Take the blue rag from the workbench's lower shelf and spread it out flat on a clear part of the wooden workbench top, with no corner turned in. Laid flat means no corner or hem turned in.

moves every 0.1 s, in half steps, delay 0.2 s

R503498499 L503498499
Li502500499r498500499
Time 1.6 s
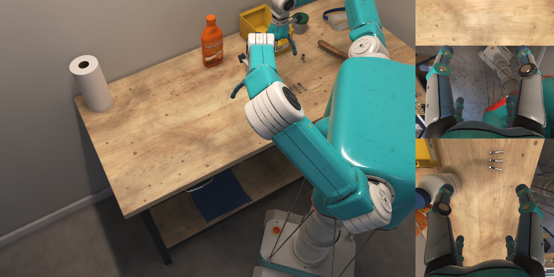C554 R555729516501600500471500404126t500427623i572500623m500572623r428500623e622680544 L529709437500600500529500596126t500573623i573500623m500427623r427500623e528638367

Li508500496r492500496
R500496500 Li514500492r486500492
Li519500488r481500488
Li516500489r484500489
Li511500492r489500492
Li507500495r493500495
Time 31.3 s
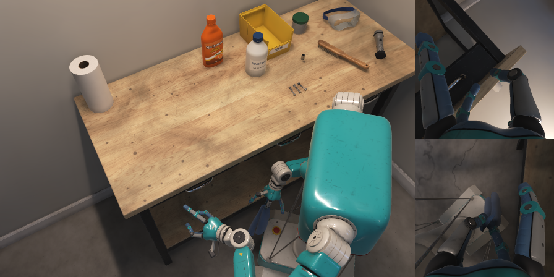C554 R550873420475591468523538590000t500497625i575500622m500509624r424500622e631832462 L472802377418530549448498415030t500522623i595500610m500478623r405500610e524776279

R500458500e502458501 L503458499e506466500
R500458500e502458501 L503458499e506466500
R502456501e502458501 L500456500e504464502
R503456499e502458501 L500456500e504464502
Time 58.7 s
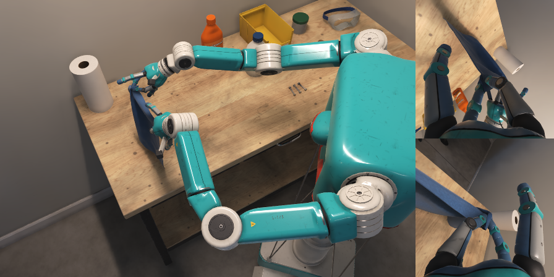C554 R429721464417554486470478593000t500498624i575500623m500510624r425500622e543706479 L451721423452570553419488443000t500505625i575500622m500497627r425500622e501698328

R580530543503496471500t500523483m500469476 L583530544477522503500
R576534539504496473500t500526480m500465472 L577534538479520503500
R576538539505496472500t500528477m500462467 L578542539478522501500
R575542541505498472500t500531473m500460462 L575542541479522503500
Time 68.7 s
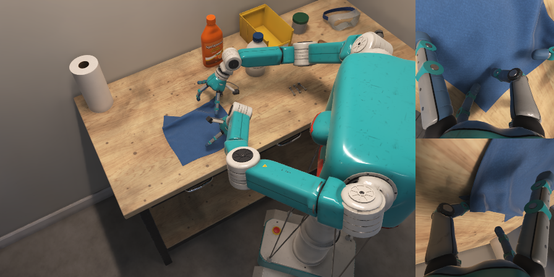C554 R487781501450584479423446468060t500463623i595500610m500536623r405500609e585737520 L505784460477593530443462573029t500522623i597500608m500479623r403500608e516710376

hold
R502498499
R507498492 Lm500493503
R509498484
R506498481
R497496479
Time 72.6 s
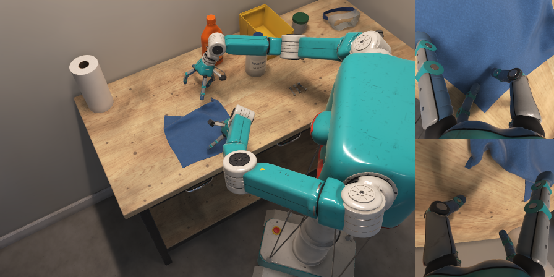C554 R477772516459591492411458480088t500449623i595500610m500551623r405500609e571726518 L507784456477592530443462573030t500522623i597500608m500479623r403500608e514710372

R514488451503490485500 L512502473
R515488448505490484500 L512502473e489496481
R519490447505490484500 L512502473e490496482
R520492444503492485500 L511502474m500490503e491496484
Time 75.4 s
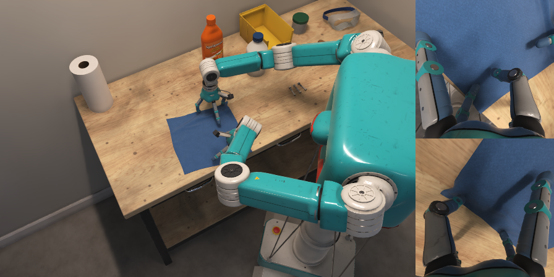C554 R491786494500600500406500467089t500449623i595500610m500551623r405500609e563728506 L511784444477592530443462573031t500522623i597500608m500478623r403500608e508708363

R497496511 L504490498
R495498516 L502478499m500492503
R494496519 L497458495m500495502
R494496522 L493440490501500502500m500504499
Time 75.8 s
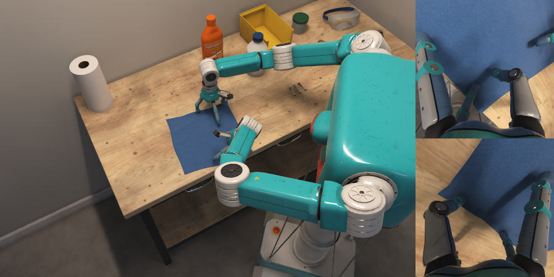C554 R491787496500600500406500467089t500449623i595500610m500551623r405500609e562728506 L511783444477593530443462573034t500522623i597500608m500475624r403500608e508707363

R492498523500500500500 L486430483504500503500m500507497
R491498521 L478426473506500503500m500507497
R492496518 L473428462506500503500
R495496516 L471436459506500503500
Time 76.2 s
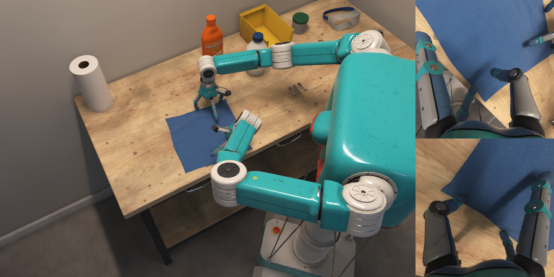C554 R489787500500600500406500467089t500449623i595500610m500552623r405500609e561726505 L509772442476592531444461573035t500522623i597500608m500474625r403500608e505700359

R499498510 L482460476505500502500m500501500
L495484491
L502496499
hold
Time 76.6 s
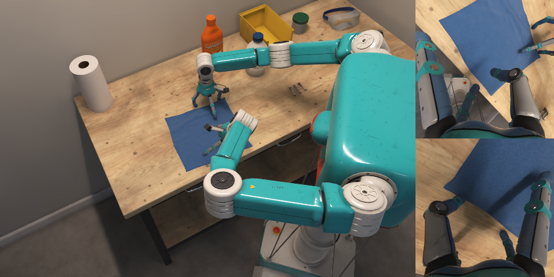C554 R487787504500600500406500467089t500449623i595500610m500552623r405500609e559724505 L504760434474590536444456570031t500522623i597500608m500478623r403500608e501692348

hold
hold
R503484501 L482470476505500504500
R503470501t500499500 L460444451510500506500
R504444500499498503500 L450438438513500507500
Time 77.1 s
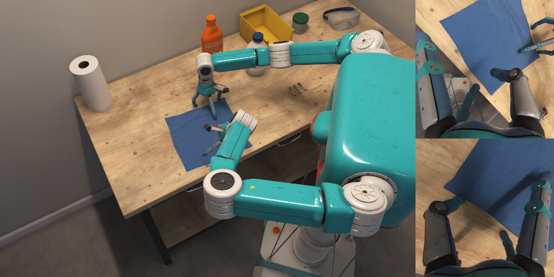C554 R487787504500600500406500467089t500449623i595500610m500552623r405500609e559724505 L503759434474590536445455570031t500522623i597500608m500478623r403500608e501692348

R511420499498498505500 L451442435513500507500
R522406502496500509500 L452448437513500507500
R533402502493500513500e540486558 L456456440512500505500
R540400503489500517500t500501500e552488563 L461464446509500504500
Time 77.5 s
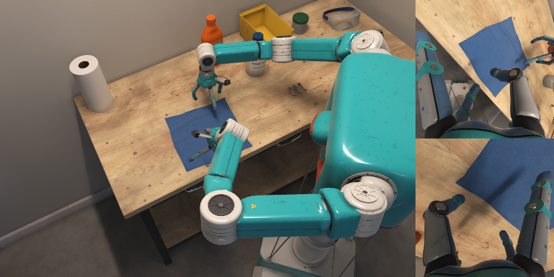C554 R488773504497600499406497466090t500448623i595500610m500552623r405500609e562722510 L492746421469584544447446566031t500522623i597500608m500478623r403500608e500685330

R545404503486500521500 L467472456507500505500
R552412504487500523500 L482482476
R552420504488500525500 L495492491503500501500
R548434504487500523500
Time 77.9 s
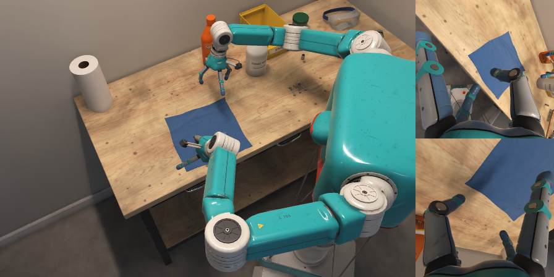C554 R497753505483598491408481467090t500448623i595500610m500552623r405500609e572720523 L484740410466580550449440562031t500522623i597500608m500478623r403500608e503681314

R540448503488498520500
R525470500
R509488500497500504500
hold
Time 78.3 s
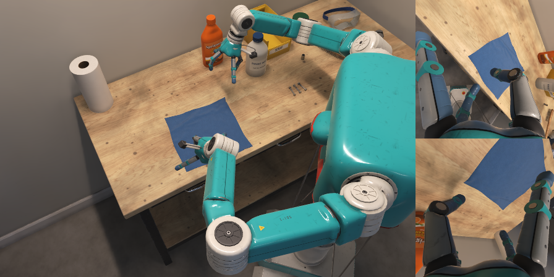C554 R506740505467593483412463469090t500448623i595500610m500552623r405500609e585720531 L484739410466580550449440561031t500522623i597500608m500478623r403500608e503681313

hold
L503496501
hold
hold
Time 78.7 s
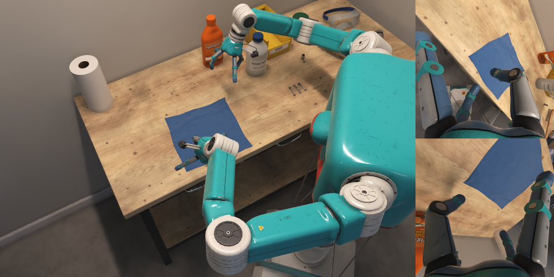C554 R506739505467593483412463469090t500448623i595500610m500552623r405500609e587720532 L484739410466580550449440561031t500522623i597500608m500478623r403500608e503681313

R502498499
hold
hold
hold
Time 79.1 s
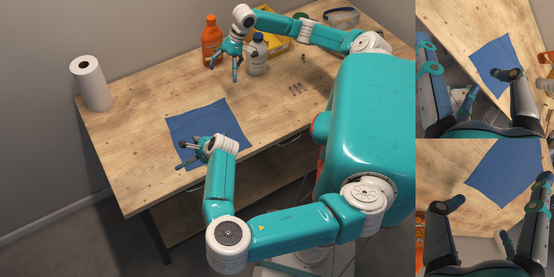C554 R506739505467593483412463469090t500448623i595500610m500552623r405500609e587720532 L484739410466580550449440561031t500522623i597500608m500478623r403500608e503681313

hold
hold
hold
hold
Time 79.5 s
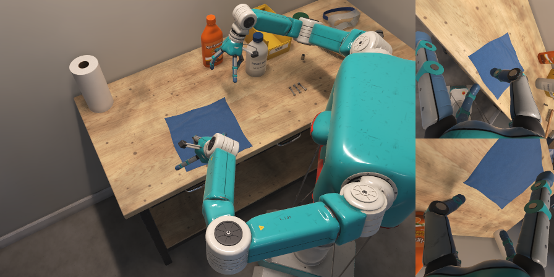C554 R506739505467593483412463469090t500448623i595500610m500552623r405500609e587720532 L484739410466580550449440561031t500522623i597500608m500478623r403500608e503681313

done
